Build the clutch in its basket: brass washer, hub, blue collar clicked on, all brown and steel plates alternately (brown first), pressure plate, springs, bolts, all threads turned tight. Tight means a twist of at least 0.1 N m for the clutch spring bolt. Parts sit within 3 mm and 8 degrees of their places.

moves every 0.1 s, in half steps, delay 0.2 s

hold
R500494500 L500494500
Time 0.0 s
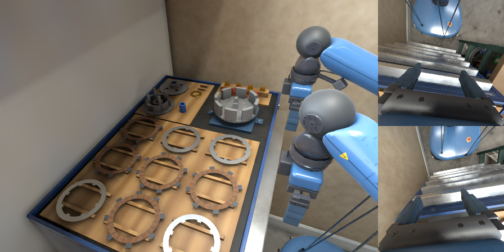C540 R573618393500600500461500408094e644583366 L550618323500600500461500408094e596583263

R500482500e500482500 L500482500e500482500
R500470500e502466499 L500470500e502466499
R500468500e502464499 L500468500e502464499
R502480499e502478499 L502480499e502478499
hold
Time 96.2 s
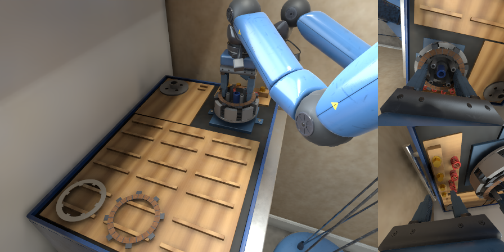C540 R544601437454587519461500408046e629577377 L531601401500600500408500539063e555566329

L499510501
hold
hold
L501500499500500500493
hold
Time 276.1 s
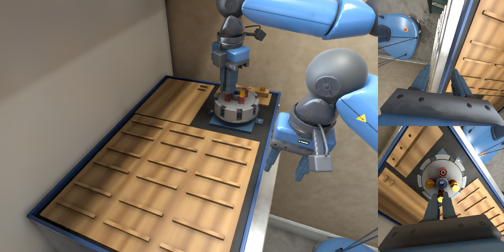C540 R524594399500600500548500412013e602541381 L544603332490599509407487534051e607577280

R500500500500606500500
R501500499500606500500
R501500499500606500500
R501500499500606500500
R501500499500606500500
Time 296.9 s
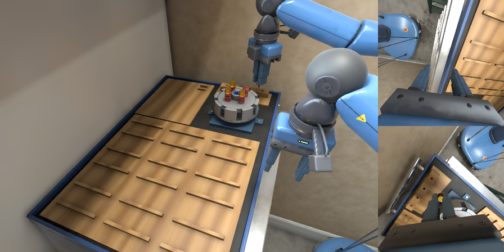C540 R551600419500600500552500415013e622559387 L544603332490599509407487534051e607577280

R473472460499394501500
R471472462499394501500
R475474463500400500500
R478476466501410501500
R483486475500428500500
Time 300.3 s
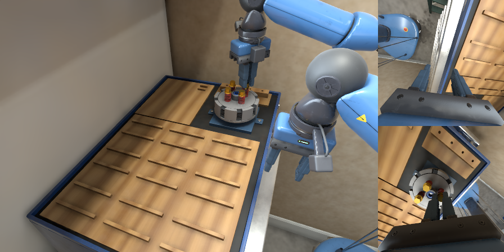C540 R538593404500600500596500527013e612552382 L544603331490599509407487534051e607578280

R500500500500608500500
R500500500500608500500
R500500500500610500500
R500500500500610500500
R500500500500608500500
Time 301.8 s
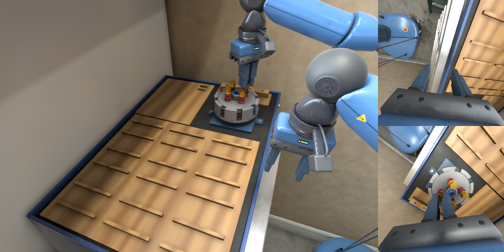C540 R538593404500600500406500467013e612553382 L544603332490599509407487534051e607577280

R500500500500608500500
R500500500500608500500
R500500500500608500500
R500500500500608500500
R500500500500608500500
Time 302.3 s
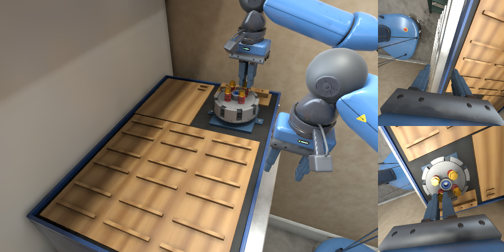C540 R538593404500600500423500563013e612553382 L544603331490599509407487534051e607577280

R500500500500602500510
R500500500500564500509
R500500500500522500500
hold
hold
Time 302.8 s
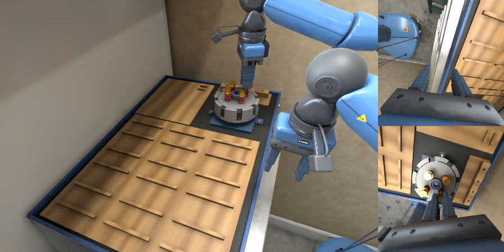C540 R538593404500600500500500600013e612552382 L544603331490599509407487534051e607577280

hold
R500500500500492500500
R501500499500456500500
R501500499500416500500
R500500500500398500500
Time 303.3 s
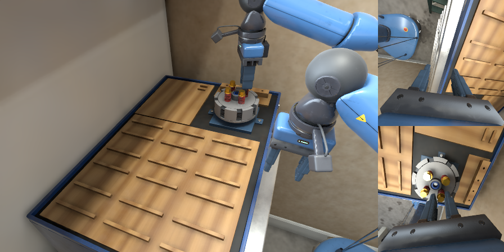C540 R537593404500600500499500600022e612552382 L544603332490599509407487534051e607577280

R500498500500394500500
R500498500500394500500
R500500500500394500500
R500500500500394500500
R501500499500394500500
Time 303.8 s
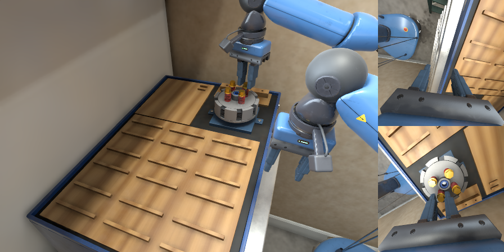C540 R537593404500600500421500561022e612553382 L544603332490599509407487534051e607577280

R501500499500394500500
R500498500500394500500
R500498500500394500500
R500500500500394500500
R500500500500394500500
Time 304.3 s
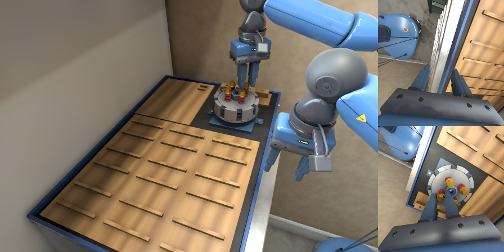C540 R538593404500600500406500466022e613553382 L544603332490599509407487534051e607577280

R500500500500394500500
R500498500500394500500
R501498499500394500500
R503500500500394500500
R500500500501394499500
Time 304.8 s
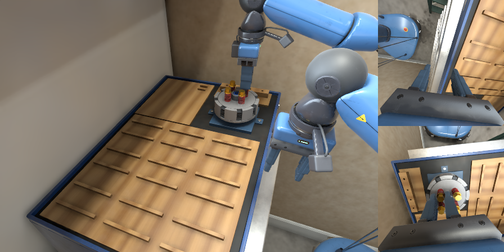C540 R537593404500600500479500402022e612553382 L544603332490599509407487534051e607577280

R500500500501394499500
R500500500500394500500
R500500500500394500500
R500498500500392500500
R501498499500392500500
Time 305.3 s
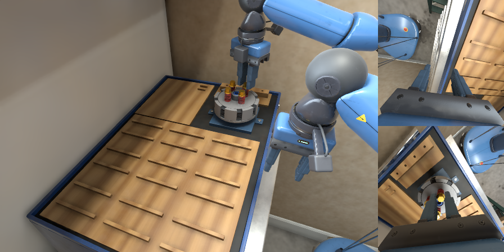C540 R538593404500600500571500430022e612552382 L544603332490599509407487534051e607577280

R500500500500394500500
R500500500500394500500
R500498500500402500487
R501500499500440500500
R500500500500478500500
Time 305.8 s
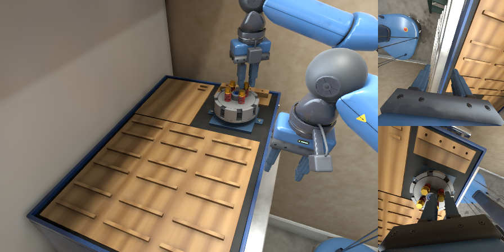C540 R537593404500600500597500523022e612552382 L544603332490599509407487534051e607577280

hold
R500498500
hold
R500498500500500500495
R500498500500500500504
hold
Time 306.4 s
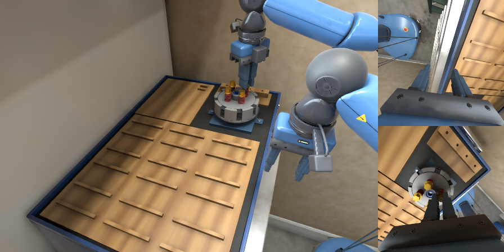C540 R538593404500600500587500549013e612552382 L544603332490599509407487534051e607578280

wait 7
R500498500500546500500
R500498500499590501500
R500498500500606500500
R500498500500606500500
R500498500500606500500
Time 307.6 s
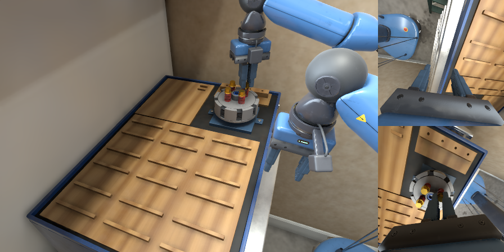C540 R538593404500600500600500508013e612553382 L544603332490599509407487534051e607577280

R500498500500606500500
R500498500500606500500
R500498500500606500500
R500498500500606500500
R500498500500606500500
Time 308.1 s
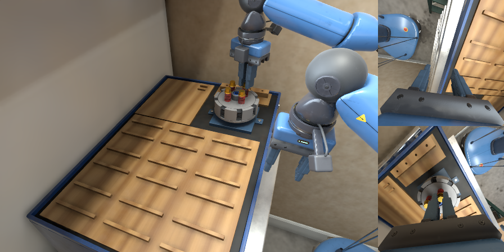C540 R537593404500600500560500420013e612553382 L544603332490599509407487534051e607577280

R501498499500606500500
R501498499500606500500
R501498499500608500500
R501498499500606500500
R501498499500606500500
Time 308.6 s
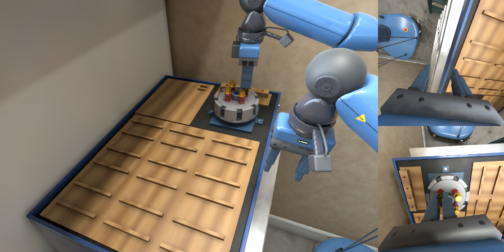C540 R537593404500600500464500407013e613553382 L544603332490599509407487534051e607577280

R501498499500606500500
R501498499500606500500
R500498500500606500500
R500498500500608500500
R500498500500606500500
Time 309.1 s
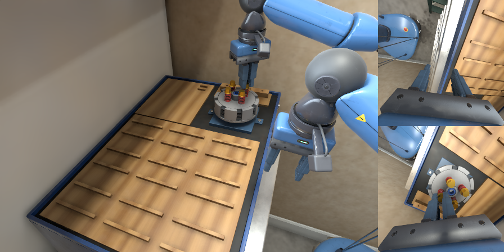C540 R538593404500600500402500480013e613553382 L544603332490599509407487534051e607577280

R500498500500606500500
R500498500500606500500
R500498500499606501500
R499498499499608501500
R499498499500606500500
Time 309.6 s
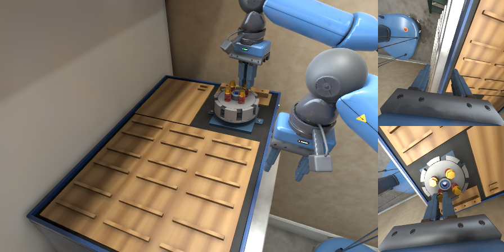C540 R538593404500600500431500572013e612552382 L544603332490599509407487534051e607577280

R500498500500598500510
R500498500500562500509
R500498500500522500500
hold
hold
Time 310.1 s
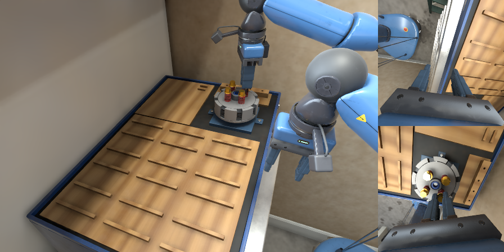C540 R538593404500600500502500600013e612553382 L544603332490599509407487534051e607577280

hold
R501500499500492500500
R501500499500456500500
R500500500500416500500
R500500500500398500500
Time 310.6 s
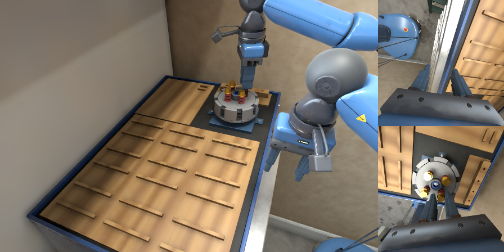C540 R538593404500600500495500600022e612552382 L544603332490599509407487534051e607577280

R500500500500394500500
R500500500500392500500
R500500500500394500500
R501498499500394500500
R501498499500394500500
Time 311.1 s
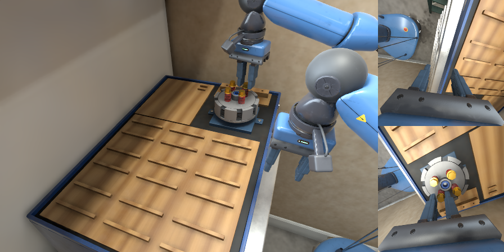C540 R537593404500600500415500553022e612552382 L544603332490599509407487534051e607577280

R500500500500394500500
R500500500500394500500
R500500500500394500500
R500500500500394500500
R500500500500394500500
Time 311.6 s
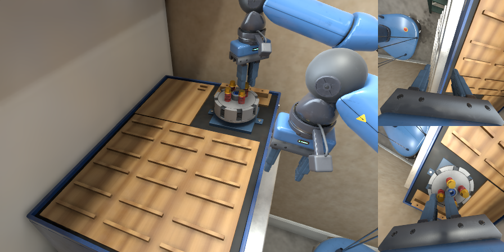C540 R537593404500600500410500457022e612552382 L544603332490599509407487534051e607577280

R503498500500394500500
R503498500500394500500
R500500500500394500500
R500500500500394500500
R500498500500394500500
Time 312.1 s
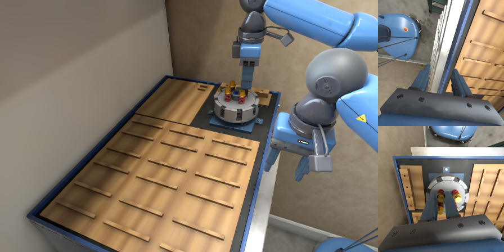C540 R538593404500600500488500401022e613553382 L544603332490599509407487534051e607577280

R500498500500394500500
R500500500500392500500
R500500500500394500500
R500500500500394500500
R500500500501394501500
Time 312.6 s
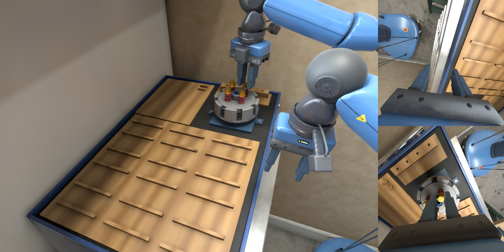C540 R537593404500600500578500437022e612552382 L544603332490599509407487534051e607577280

R501498499501394501500
R501498499500394500500
R500500500500400500486
R500500500500438500500
R500500500500478500500
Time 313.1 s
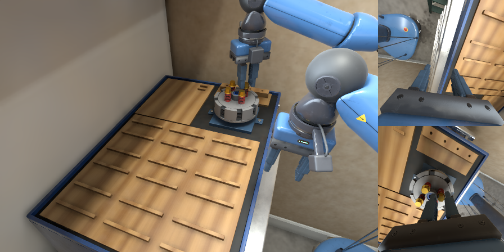C540 R538593404500600500595500531022e613553382 L544603332490599509407487534051e607577280

hold
hold
hold
hold
R500498500500500500504
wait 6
R500498500500546500500
R500498500500590500500
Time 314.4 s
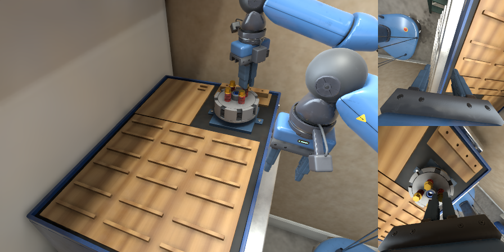C540 R538593404500600500587500549013e613553382 L544603332490599509407487534051e607577280

R500498500500604500500
R500498500500606500500
R500498500500606500500
R500498500500606500500
R500498500500606500500
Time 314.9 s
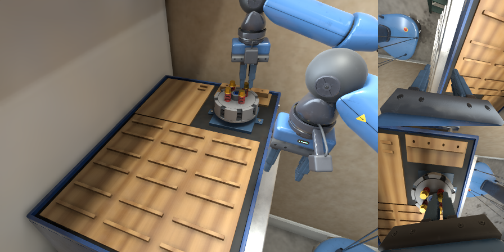C540 R538593404500600500597500478013e613553382 L544603332490599509407487534051e607577280

R500498500500608500500
R500498500500606500500
R500498500500606500500
R500498500500606500500
R500498500500606500500
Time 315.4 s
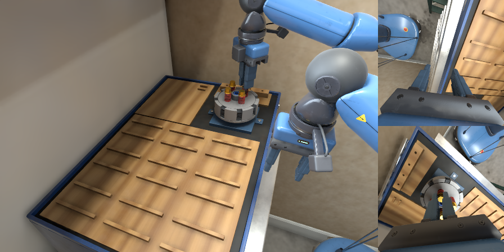C540 R537594404500600500533500406013e613553382 L544603332490599509407487534051e607577280

R501498499500608500500
R501498499500608500500
R500498500500606500500
R500498500500606500500
R500498500500606500500
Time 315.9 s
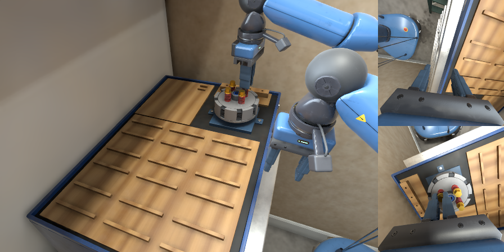C540 R538594404500600500438500422013e612553382 L544603332490599509407487534051e607577280

R500498500500606500500
R500498500500606500500
R500498500500606500500
R500498500500606500500
R500498500500606500500
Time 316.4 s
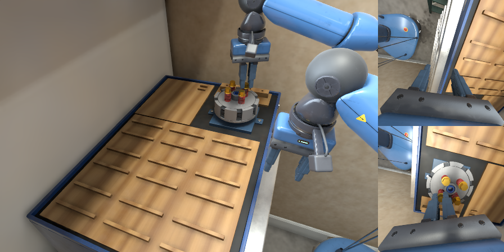C540 R538594404501600500401501510013e612552382 L544603332490599509407487534051e607577280

R500498500501606501500
R500498500501608501500
R500498500500606500500
R500498500500598500510
R500498500500562500509
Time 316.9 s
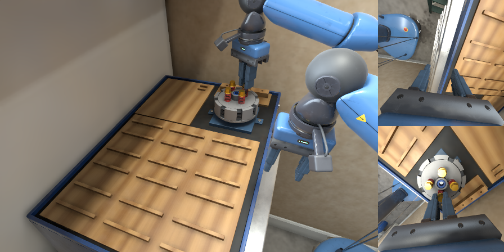C540 R538594404500600500456500590013e612553382 L544603332490599509407487534051e607577280

hold
hold
R501500499500492500500
R501500499500456500500
R501500499500416500500
